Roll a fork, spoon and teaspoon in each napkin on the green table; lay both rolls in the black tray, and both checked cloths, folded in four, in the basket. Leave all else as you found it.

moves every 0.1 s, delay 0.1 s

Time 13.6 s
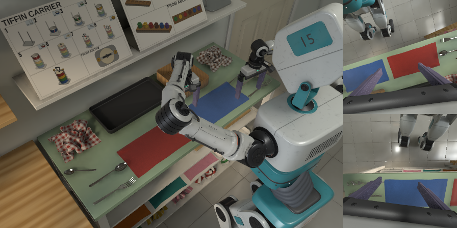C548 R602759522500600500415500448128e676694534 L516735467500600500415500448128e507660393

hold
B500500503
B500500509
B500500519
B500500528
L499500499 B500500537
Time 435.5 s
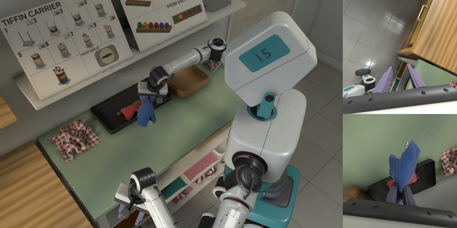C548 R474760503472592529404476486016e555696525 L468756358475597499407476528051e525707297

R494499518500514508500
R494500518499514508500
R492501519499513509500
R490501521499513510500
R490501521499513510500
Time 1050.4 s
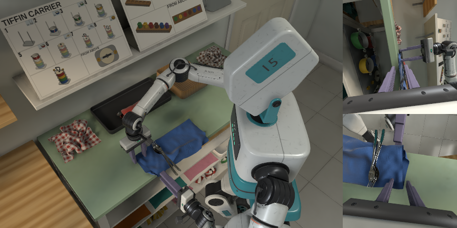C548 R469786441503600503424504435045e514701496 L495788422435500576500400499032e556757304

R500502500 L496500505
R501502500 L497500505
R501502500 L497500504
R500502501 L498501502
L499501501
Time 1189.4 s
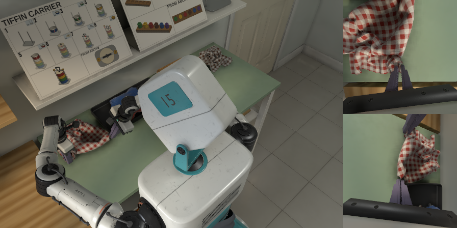C548 R435782471459591510446467577002e534706479 L388789440498600502574503433011e411706368

hold
L499502501500500500497
hold
hold
hold
L500502500500500500495
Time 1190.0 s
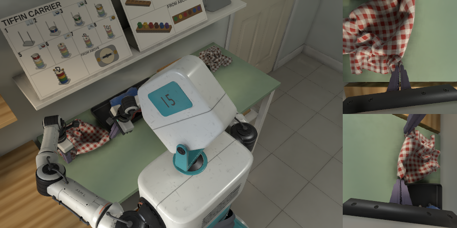C548 R435782471459591510446467577002e534706479 L388789440497600502574503433005e412706368

hold
hold
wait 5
L501502499501500500500
R501500500501500499500 L501501499501500501500
R502498499 L502500498502500502500
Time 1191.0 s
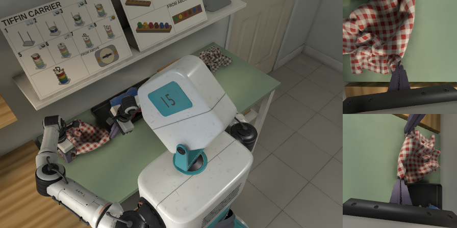C548 R435782471459591510446467577002e534706479 L388789440497600503574504433002e411706368

R503497499502500498500 L502498497502500503500
R504496500503500498500 L503495496503500504500
R505495499503500498500 L504493496504501504500
R506495499503500497500 L505490494505502504500
R507495498504501497500 L506488492506502504500
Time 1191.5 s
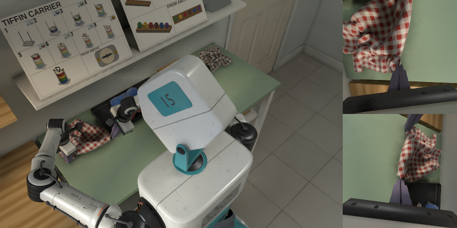C548 R437781470462592514444466576002e534704479 L390787438491599508573513433002e408702361

R507494498504501497500 L507487491506502505500
R507493498504500498500 L509486490506503505500
R508492497504500498500 L509485490506503505500
R510489497505500498500 L509483490506503505500
R511484496506500499500 L511481489506503505500
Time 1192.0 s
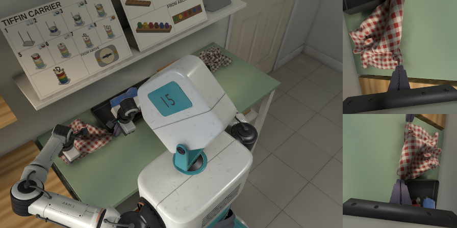C548 R441777469467592521443463573002e533700478 L394780433482596521568527432002e403696347

R513481495506501500500 L512478488506502506500
R515478494507501501500 L513476488505501506500
R515476494507500501500 L513476488505501506500
R515476494507500501500 L513475488505502506500
R515476494507501501500 L513475488506502506500e502488480
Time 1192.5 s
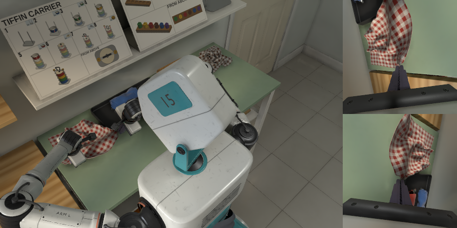C548 R448766466467589532444454569002e536692478 L400768427472591532561542433002e402690334

R516475494506501502500 L513474489506501505500
R516473494506500502500e509480498 L514473489505501505500
R516471493506500503500 L514471491505501506500
R516470493506500504500 L514469491506500505500
R516470494506500505500 L515468492506500505500
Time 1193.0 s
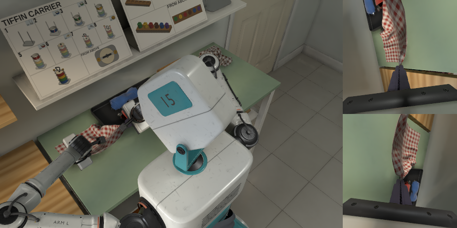C548 R457751462463582543446443562002e541682478 L408753421464583543554556437002e403684324

R516469494506500505500 L515469492505500505500
R516469494506501504500 L514469492505500505500
R516469494505501504500 L514469492505500505500
R516470494505500504500 L514469492505500505500e506486494
R515471495505500504500 L514470494505500505500e507484495
